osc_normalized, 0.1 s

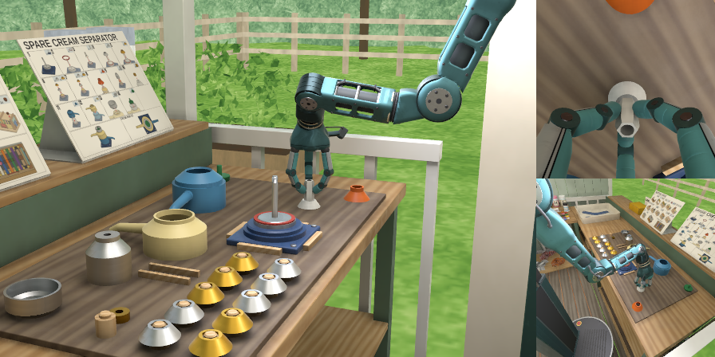R 448 172 60, 0 0 -100, -71 71 0, 16, tips 0 -14 152, 15 9 151, -15 9 152. Base. Camera -604 1316 491, 70 -67 -26, -69 -72 0

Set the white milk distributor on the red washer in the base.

[0.000, 0.000, 0.037, 0.000, 0.000, 0.000, 1.00, 0.000, 0.000, 0.000, 0.000, 0.000, 0.000, 0.000, 0.000, 0.000, 0.000, 0.000, 0.000]
